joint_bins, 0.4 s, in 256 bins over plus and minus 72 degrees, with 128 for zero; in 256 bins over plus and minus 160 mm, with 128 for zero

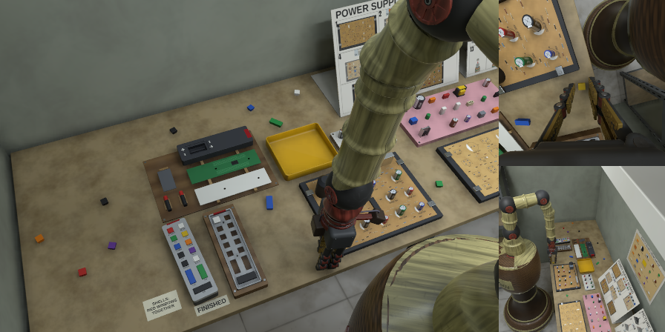R joints 44 6 70 103 6 1 -69, 249 -209 31, 0 0 -100, -32 95 0, 30. Torso joints 273. Base. Camera 342 260 957, 11 -59 -80, -98 -21 2

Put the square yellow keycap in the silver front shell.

128 127 130 126 128 128 128 57 128 128 128 128
